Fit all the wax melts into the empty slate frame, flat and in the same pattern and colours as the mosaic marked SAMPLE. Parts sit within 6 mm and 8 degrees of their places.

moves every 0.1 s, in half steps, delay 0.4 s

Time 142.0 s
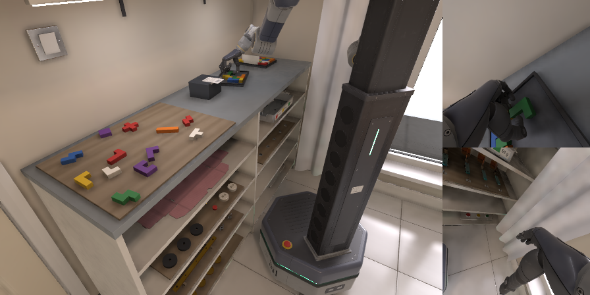C534 R680675531500600500479500598096t515488623i521606624m504606625r487607622l472604602e640568510 L509608593494598481598503480025t517481607i517425608m506457574r490459565l478461559e543554517

L457454407502488499500
L456460406502488499500
L455468402500486500500
L455478399500486500500
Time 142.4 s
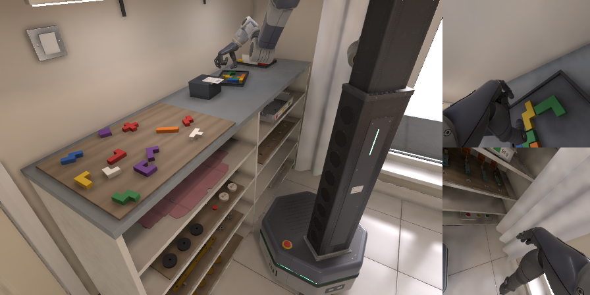C534 R680675531500600500479500598096t515488623i521606624m504606625r487607622l472604602e640568510 L504598582495598483599503486031t516485608i516421608m506457574r490460566l479461560e540561507

L455488399502486499500
L455494398502486499500
L455494398502486499500
L453496398502486499500
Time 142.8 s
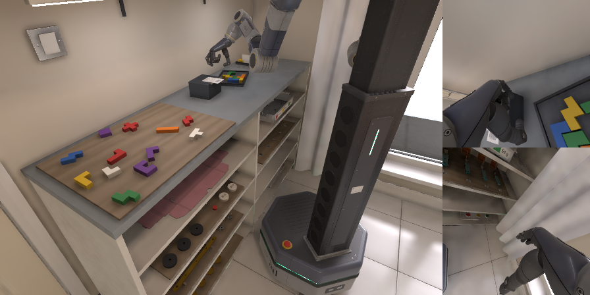C534 R680675531500600500479500598096t515488623i521606624m504606625r487607622l472604602e640568510 L494588559497599485600502496031t516485608i516421608m506457574r490460566l479461560e540567494

L454500400501486502500
L455504399501486502500
L457510398503488501500
L456518401503488501500
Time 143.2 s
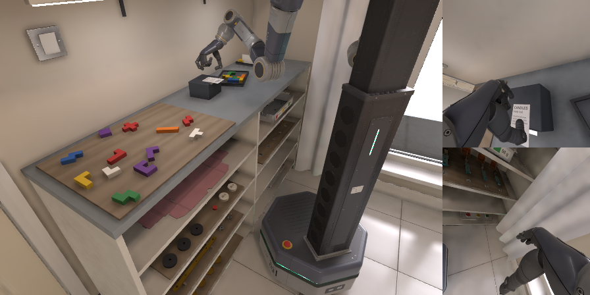C534 R680675531500600500479500598096t515488623i521606624m504606625r487607622l472604602e640568510 L484586536499599487600501507031t516485608i516421608m506457574r490460566l479461560e544570482

L457528403503486501500
L458536405503486501500
L459540407501488502500
L458534405501488502500
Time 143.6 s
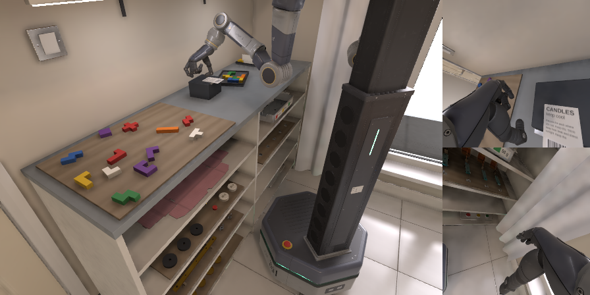C534 R680675531500600500479500598096t515488623i521606624m504606625r487607622l472604602e640568510 L473587514501599489599501517031t516485608i516421608m506457574r490460566l479461560e549572474

L459524402503486501500
L458514400503486501500
L455506399503486501500
L455500398503486501500
